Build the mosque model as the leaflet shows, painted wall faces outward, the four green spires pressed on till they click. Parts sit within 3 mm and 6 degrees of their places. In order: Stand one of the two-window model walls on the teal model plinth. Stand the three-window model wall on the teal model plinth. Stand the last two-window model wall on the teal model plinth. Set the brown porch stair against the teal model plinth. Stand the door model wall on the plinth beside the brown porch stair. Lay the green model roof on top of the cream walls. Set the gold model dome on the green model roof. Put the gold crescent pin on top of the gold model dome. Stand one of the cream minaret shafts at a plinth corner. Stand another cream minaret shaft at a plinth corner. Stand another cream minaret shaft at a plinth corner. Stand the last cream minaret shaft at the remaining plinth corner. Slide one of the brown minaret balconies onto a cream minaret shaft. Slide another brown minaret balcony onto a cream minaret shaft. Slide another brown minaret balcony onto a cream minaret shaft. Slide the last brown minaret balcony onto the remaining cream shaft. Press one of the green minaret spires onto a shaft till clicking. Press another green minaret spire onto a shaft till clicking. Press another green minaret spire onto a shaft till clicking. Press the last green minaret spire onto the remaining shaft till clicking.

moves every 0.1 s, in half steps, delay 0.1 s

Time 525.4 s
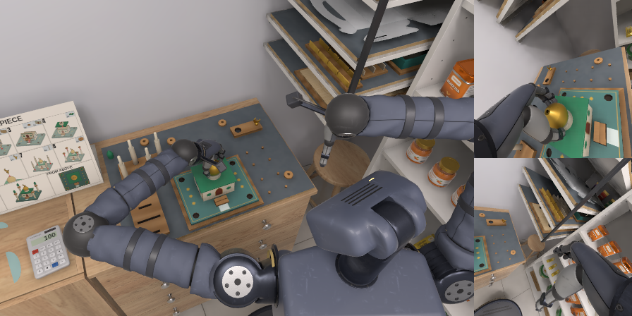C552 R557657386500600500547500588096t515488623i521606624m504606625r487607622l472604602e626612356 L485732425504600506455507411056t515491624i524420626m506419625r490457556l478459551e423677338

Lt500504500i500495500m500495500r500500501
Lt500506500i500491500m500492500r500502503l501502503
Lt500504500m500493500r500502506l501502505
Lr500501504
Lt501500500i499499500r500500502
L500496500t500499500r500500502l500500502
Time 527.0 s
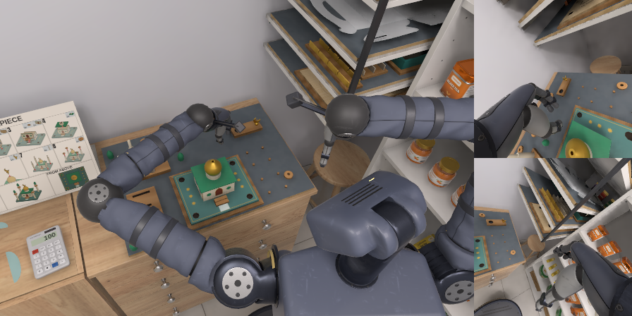C552 R557657386500600500547500588096t515488623i521606624m504606625r487607622l472604602e626612356 L495714444507600505476507403022t515472624i524435626m506435625r490459566l478461559e433665357

L549546588500470496500t500496500i500503500m500502500r500500501
L549546588502470495500t500495500i500502500m500501500r500501500
L549548588502470495500t501489497i499505498m500505498r500500498l501500498
L547546588502470495500t500499500i500501500m500501500r501500500l501500500e579510577
L547546588502470495500i500498501m500499501r500500501e587516576
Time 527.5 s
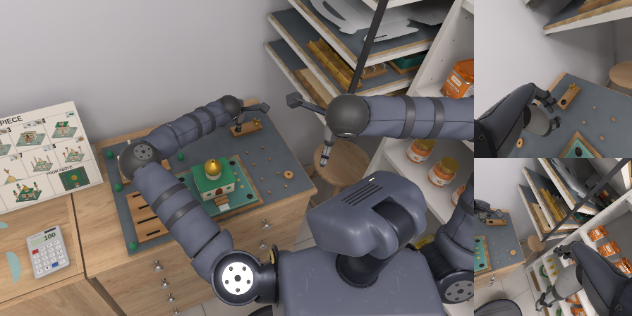C552 R557657386500600500547500588096t515488623i521606624m504606625r487607622l472604602e626612356 L509726468511599507504506400008t516464623i523441624m506440624r490460565l479461558e452664380

L547546588502468495500e591526570
L549546588505468496500l500500501e595536563
L548546586505470496500t500501500e601544558
L544546583503472496500e605550547
L536546571503476496500e600552538
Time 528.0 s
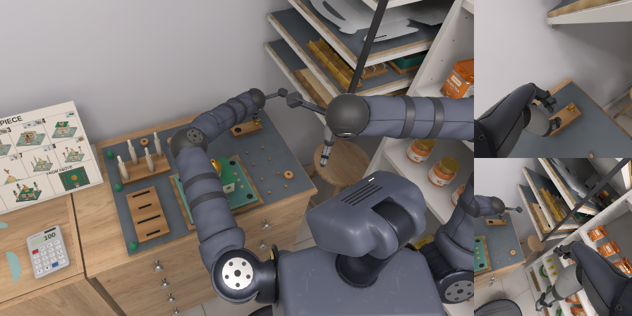C552 R557657386500600500547500588096t515488623i521606624m504606625r487607622l472604602e626612356 L522739494513598511534506406015t515468624i523438626m506438625r490460566l479461560e479674397

L523544542504486498500
L507538514502494499500
L498522501
hold
L498502501
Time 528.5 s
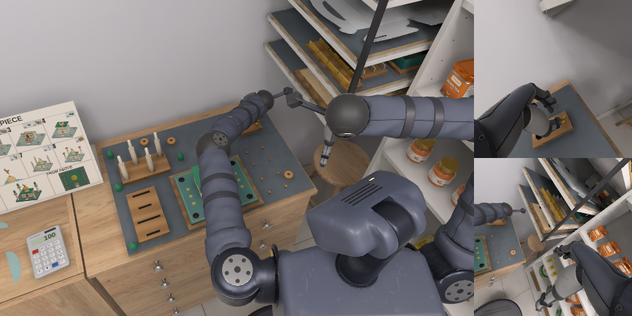C552 R557657386500600500547500588096t515488623i521606624m504606625r487607622l472604602e626612356 L524746498514598513538506408015t515468624i523438626m506438625r490460566l479461560e488681400

hold
hold
L500510500501502502500
L500522500503504501500
L498532501
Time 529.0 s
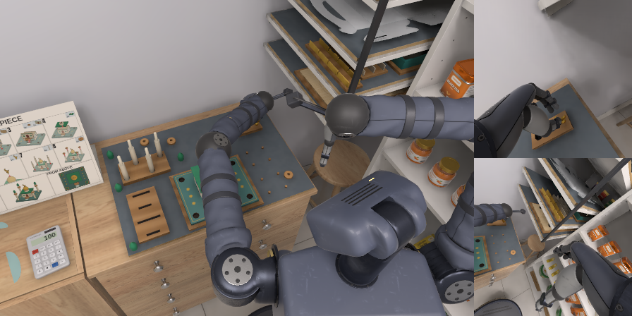C552 R557657386500600500547500588096t515488623i521606624m504606625r487607622l472604602e626612356 L524748498513598513537507407015t515468624i523438626m506438625r490460566l479461560e488683400

L498536501500502500500
L500532500
L500520500
L500510500
hold
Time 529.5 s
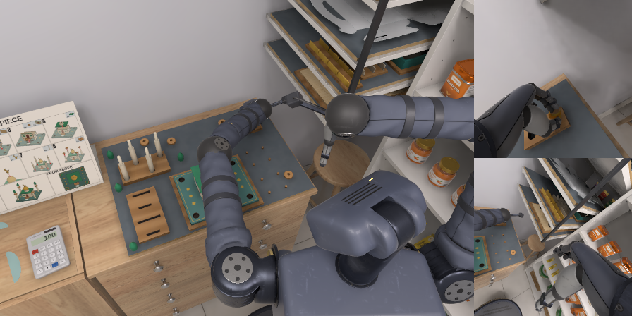C552 R557657386500600500547500588096t515488623i521606624m504606625r487607622l472604602e626612356 L524755498513598513536507407016t515468624i523438626m506438625r490460566l479461560e488687401

hold
Lt500497500i500505500m500504500
Lt500496500i500506500m500505500
Li500506500m500505500
Lt500497501i500506500m500505500
Lt500497501i500506500m500505500
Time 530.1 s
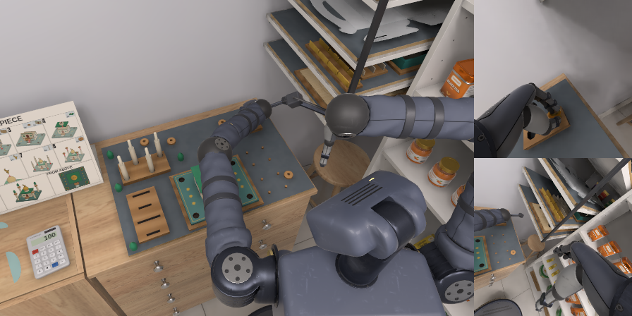C552 R557657386500600500547500588096t515488623i521606624m504606625r487607622l472604602e626612356 L524755498513598513536507407005t515464624i523445626m506444626r490460566l479461560e488687401

Lt500496500m500506500
L500498500m500502499
L502486499t500493497i499504498m500502498r500500499l500500499
L501472497t501490497i499505498m499502498r500500497l500500497
L497462493t501491497i499504498
